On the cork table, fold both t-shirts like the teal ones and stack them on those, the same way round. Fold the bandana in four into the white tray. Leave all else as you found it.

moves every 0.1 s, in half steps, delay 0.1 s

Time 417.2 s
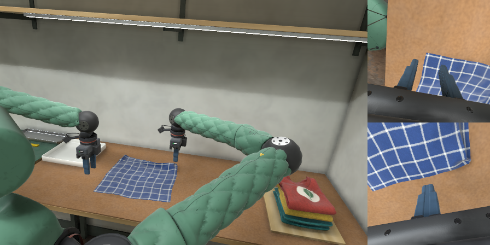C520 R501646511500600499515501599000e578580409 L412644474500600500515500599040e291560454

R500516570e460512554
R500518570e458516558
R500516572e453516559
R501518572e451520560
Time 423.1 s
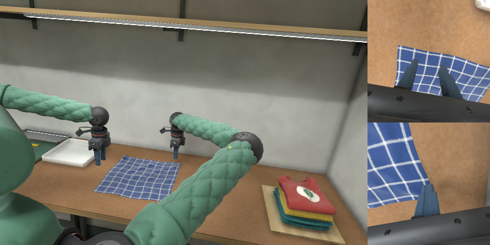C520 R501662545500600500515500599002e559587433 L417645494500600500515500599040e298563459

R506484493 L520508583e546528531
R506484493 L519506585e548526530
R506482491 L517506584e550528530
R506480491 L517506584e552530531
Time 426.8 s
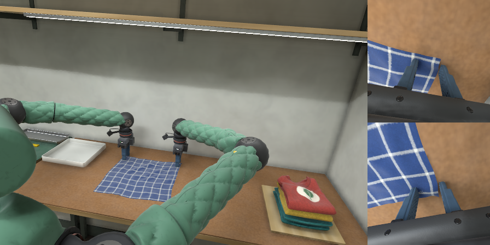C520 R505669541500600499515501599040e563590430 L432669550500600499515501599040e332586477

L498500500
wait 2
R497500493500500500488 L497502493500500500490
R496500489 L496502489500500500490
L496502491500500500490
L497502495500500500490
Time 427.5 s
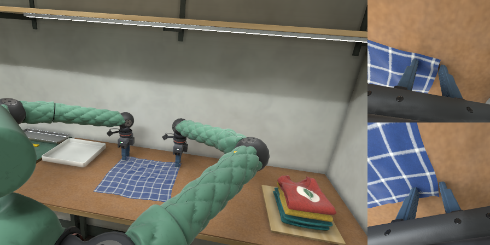C520 R505669540500600499515501599034e564590430 L432669549500600499515501599036e331586477

L499502498
hold
hold
hold
R498502491500500500490 L497502493502500500490
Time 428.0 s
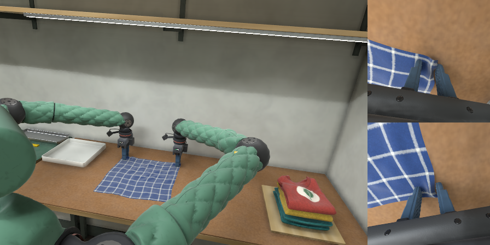C520 R505669540500600499515501599028e564590430 L432669549500600498515502599026e331586477

R497502487500500500490 L496502489502500500490
R496502489500500500490 L498502491500500498497
R497502495500500500497
hold
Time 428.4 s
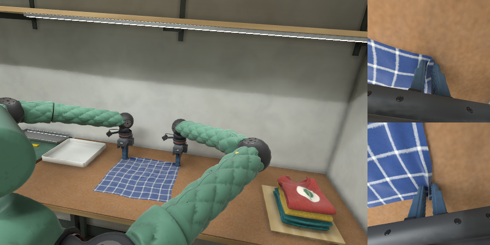C520 R504669538500600499515501599012e565590429 L432669548500600499515501599013e330585477

hold
hold
hold
R497502493500500500493 L498502491500500500493
R496502489500500500493e494506507 L496502489500500500493
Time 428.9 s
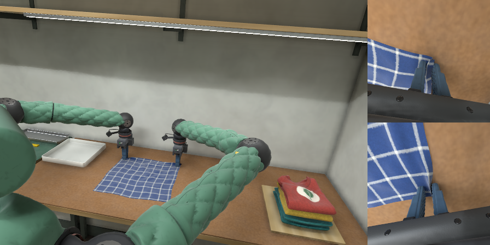C520 R504669538500600499515501599014e565590429 L432669548500600499515501599013e330585477

R496502491500500500495e492504508 L498502491500500500493
L497502493500500500494
hold
hold
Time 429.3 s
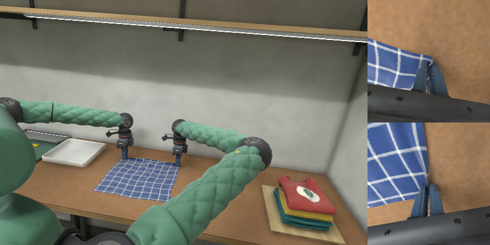C520 R504669537500600499515501599004e565589428 L432669547500600499515501599009e330585476

R497502495
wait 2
R497500497 L499500496
R497498497 L499496496
R497496495 L499494498
R497494495 L499492498
R497492497500500500495 L497492497
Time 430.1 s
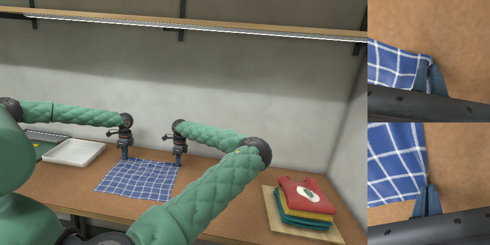C520 R504669537500600499515501599003e565589428 L432669546500600499515501599008e329585476

R497490497 L497492497
R497488497 L499488498
R499486498 L499486498e516504504
R499480498502500499500 L499480496502500500500
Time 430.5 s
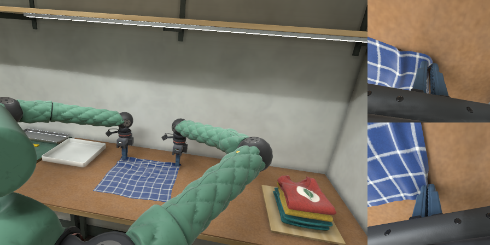C520 R504667537500600499515501599002e565589428 L432667546500600499515501599008e329584476

R497476493 L497474493502500499500
R496470491504500499500 L496468491504500499500
R496466489 L496466491504500499500
R498476491502500500500 L497476493
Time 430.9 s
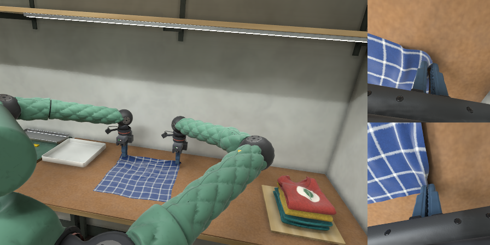C520 R504663536500600501515499599002e566587426 L432663545500600501515499599008e328581475

hold
hold
hold
hold
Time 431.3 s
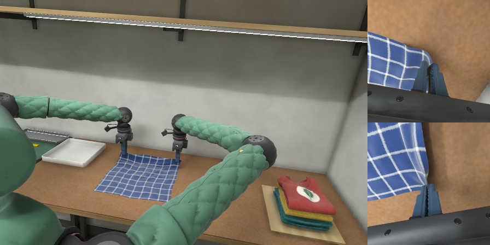C520 R504661535500600501515499599002e567586425 L432660545500600501515499599008e327580475

R499494498
R499494498
R499494498 L499498498
L499498498
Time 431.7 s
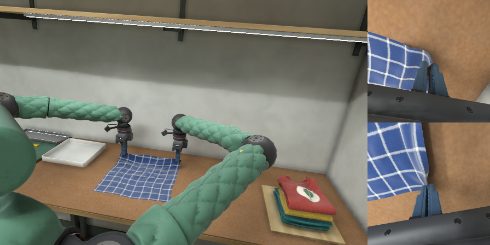C520 R504660535500600501515499599002e567586425 L432660545500600501515499599008e327580475

hold
hold
R495478478502500499500 L495478478504500499500e500492498
R493460461506500499500e512486482 L491460459e486478490
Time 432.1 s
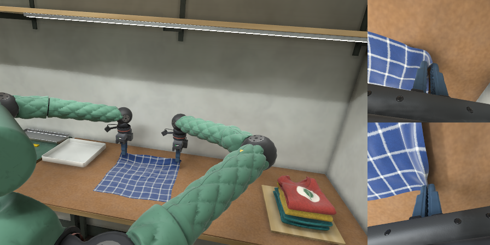C520 R504660535500600501515499599002e567586425 L432660544500600502515498599008e327580475

R492452455508500500500e516482477 L490450455506500499500e484478490
R495456460506500499500 L491460461506500499500e486482490
R494464466507500497500 L492466463509500498500e486482490
R494466466509500498500 L492468463509500498500
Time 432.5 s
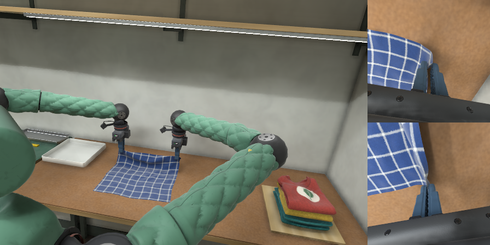C520 R503651526501600507515493599002e572581418 L430651536501600507515493599008e321572471

R493470461509500498500 L493468461509500498500
R492470457511500498500 L492470457511500498500
R492472455511500498500 L491472453511500498500
R492474455511500498500 L491476453511500498500
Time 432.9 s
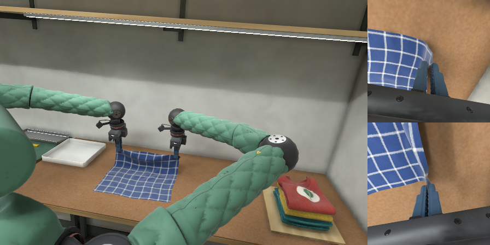C520 R501646518502599514515486598002e577579411 L429646527502599514515485598008e315566467

R492478455513500499500e519498474 L491480453511500498500e484482488
R492484455513500499500e519498474 L490484455513500499500e485482486
R491486451513500499500e519502472 L491486453513500497500e483484486
R491490451513500499500e519506472 L491490451513500497500
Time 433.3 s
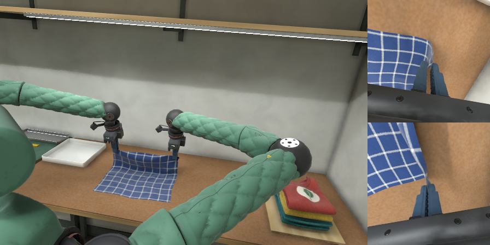C520 R500642509503597523515477596002e582578403 L427642518503597523515476596008e309561463

R491494451513500499500 L491492451513500497500
R493496453513500499500 L491496451511500498500
R491500453513500497500 L489502450511500498500
R493504453511500496500 L491504453513500499500
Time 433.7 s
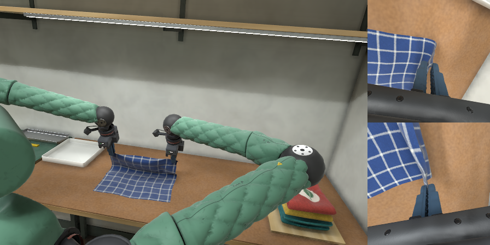C520 R499641499504594533515467593002e587579395 L426641507505595532514468594008e304557459

R493508453511500498500 L491508453513500499500e493494494
R492510455511500498500 L490510455511500498500e497494495
R492514455511500498500 L492514455511500498500e496500499
R492516457511500498500 L492516457511500498500e498504501
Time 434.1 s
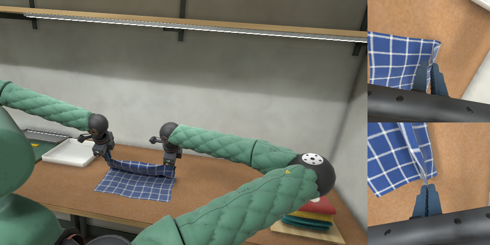C520 R497644489506591540514459590002e591582388 L424644498506591540514459590008e302554457

R491520459511500498500 L491522459509500498500e501506504
R493522461511500498500 L491524461509500498500
R494526464508500500500 L492526463509500498500
R494530466506500499500e509516490 L494528464509500498500
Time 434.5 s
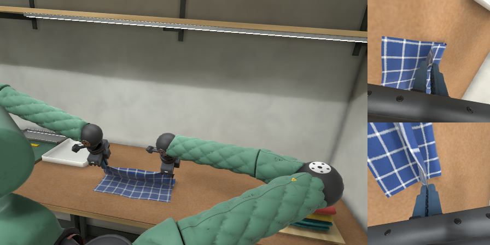C520 R496649481507588547514452587002e594585383 L422649490508588547513453587008e301554456

R495530470507500497500e505514495 L493530468506500499500
R495530470507500497500e502516499 L493534470506500499500
R494532474504500499500 L494534474
R495536476504500501500 L495536476502500500500
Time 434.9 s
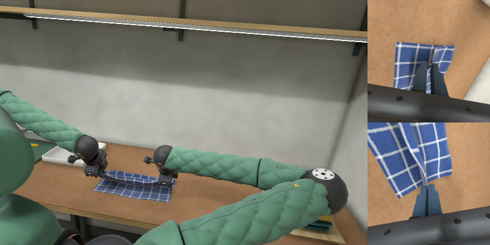C520 R495656475507586551513448585002e596589380 L421656483508586551513448585008e302556458

R494536480 L494536480502500500500
R496534483 L496534483e513522515
R496520489 L496520489e510514511
Le507506506
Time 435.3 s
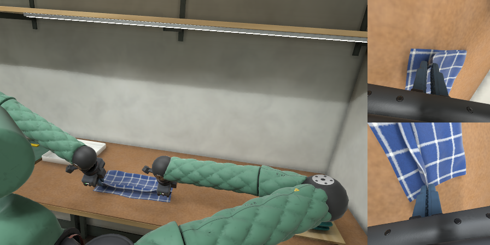C520 R495664471507585552514447584002e597593379 L421664479508585552513448584008e303560461

R499496498500500498500
L499498498
hold
hold
L498496500502500499500
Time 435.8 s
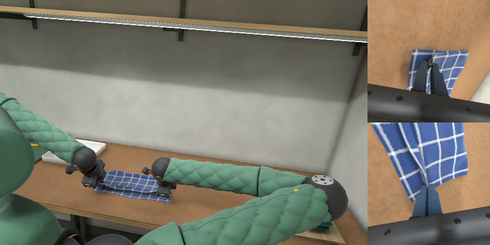C520 R495664471508585552513447584002e597593380 L421664479508585552513448584008e304561461

R498498500
R498500500
hold
hold
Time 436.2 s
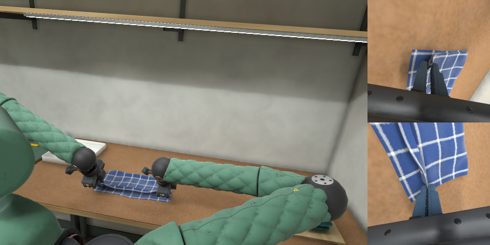C520 R495664471508585552513447584002e597593380 L421664479509585553513447584008e304561461

hold
R498496500506500499500 L499498498506500499500
R498496500513500497500 L499498496513500499500
R499496498517500498500 L499496494515500497500
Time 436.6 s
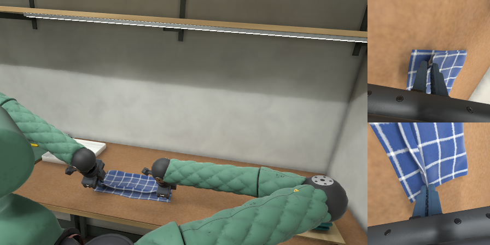C520 R495664471508583555513445582002e597594380 L421664479509583555512444582008e304561461

R498494500517500498500 L499494494515500497500
R496494499517500498500 L499496494515500497500
R496494499515500495500e499504506 L497496495516500500500
R498496500515500495500 L497496495516500500500
